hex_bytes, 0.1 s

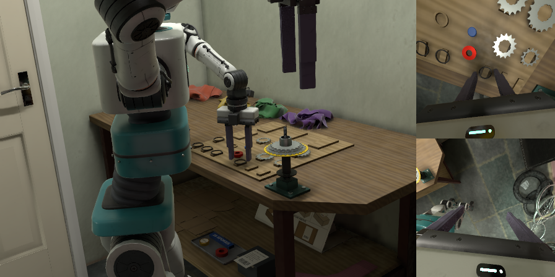R 140 190 885, 0 100 0, 6 0 -100, 128. L 58 612 1613, -1 100 1, 91 1 -41, 50. Base. Camera 650, -3 32 95, 100 8 0

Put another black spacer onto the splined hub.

8008008008008008000008007FF8268008008009C9800800800
